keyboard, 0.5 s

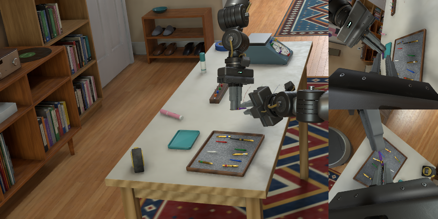R 142 709 1607, -12 89 -45, -86 -32 -40, 6. L 171 697 1556, -50 34 79, 33 92 -18, 14. Camera 878, -5 40 92, 99 12 0

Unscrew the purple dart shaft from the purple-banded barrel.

R> x5 L> d1 s1 k29 e20 j46
